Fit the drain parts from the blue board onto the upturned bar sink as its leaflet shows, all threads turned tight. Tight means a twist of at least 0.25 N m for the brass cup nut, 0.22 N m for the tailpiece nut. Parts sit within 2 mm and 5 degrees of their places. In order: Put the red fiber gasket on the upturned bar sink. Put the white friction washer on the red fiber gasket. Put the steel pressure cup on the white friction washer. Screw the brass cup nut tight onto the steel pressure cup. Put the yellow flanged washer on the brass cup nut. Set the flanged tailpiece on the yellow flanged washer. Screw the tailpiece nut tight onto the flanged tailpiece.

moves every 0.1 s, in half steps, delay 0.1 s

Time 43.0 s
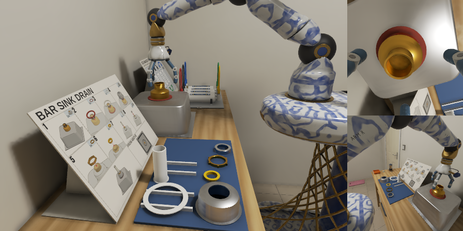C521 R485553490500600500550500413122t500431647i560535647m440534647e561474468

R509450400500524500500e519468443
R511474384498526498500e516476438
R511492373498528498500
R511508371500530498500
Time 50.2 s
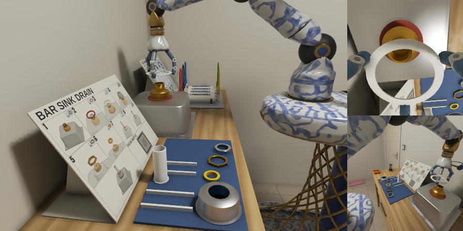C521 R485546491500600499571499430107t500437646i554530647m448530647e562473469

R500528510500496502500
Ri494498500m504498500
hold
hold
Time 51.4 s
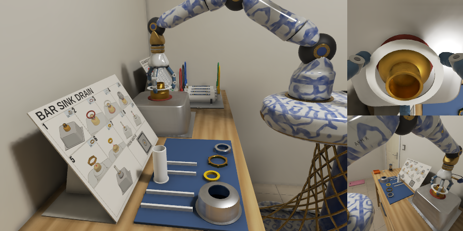C521 R484564495500600499574500432107t500437646i553531646m447530647e558479472

R502524500
R502520500
R500516500
R500510500t500502500i496498500m503498500
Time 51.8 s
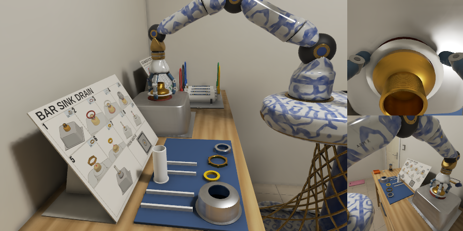C521 R484570495500600500574500432107t500437646i553530647m448530646e557480472

R500504500t500501500i499499500m501499500
Rt500499500i501500500m499500500
Rt500499500i501501500m499501500
Rt500498500i502501500m498501500
Rt500498500i502501500m498502500
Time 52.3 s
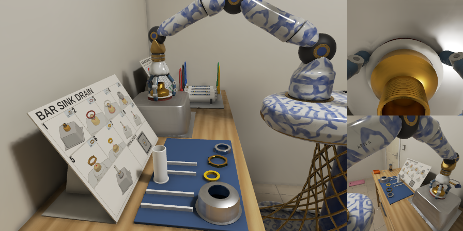C521 R484572495500600500574500432110t500436646i555531647m446530646e557481473

Rt500496500i504502500m495503500
Ri503502500
Rt500498500
Ri501501500
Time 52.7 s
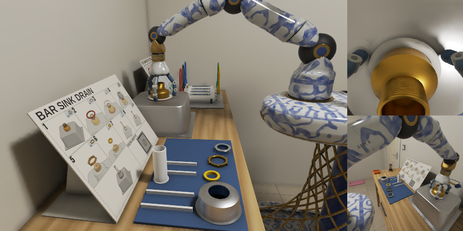C521 R484572495500600500574500432118t500432646i558533647m442533647e557481473

hold
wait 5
R500478500e502492489
R500452498
R502430491
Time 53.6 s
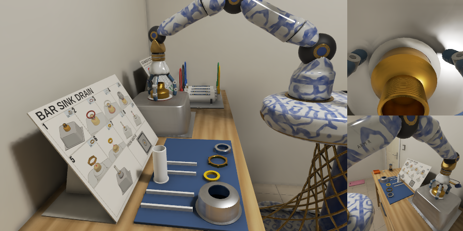C521 R484570495500600500574500432120t500432646i559533647m442534646e557480472

R505418485t500504500i498499500m503498500
R510410469t500506500i496498500m505497500
R515410452
R521422431i496498500m504498500
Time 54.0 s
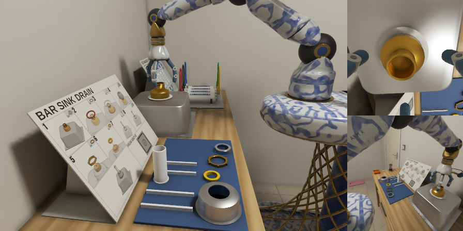C521 R485553492499600500574500432115t500435646i557533647m444532646e562473469

R527440411t500502500i496498500
R532462396
R536480385t500499500i499500500m502499500
R537498378t500502500i495497500m506497500
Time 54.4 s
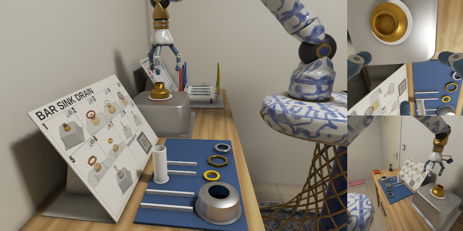C521 R491540473499600500573501432106t500438646i553530647m447530646e570463460

R537510376t500501500i499500500m501500500
R537522378t500503500i497498500m503499500
R537528380t500501500i502501500m497501500e517492452
R536534383m498501500e511496453
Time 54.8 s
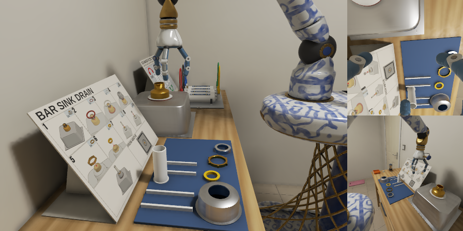C521 R499542447499600500573501432102t500440646i550529647m450529646e577457450

R536538383e506500456
R534544385
R535548387
R535550387500500498500
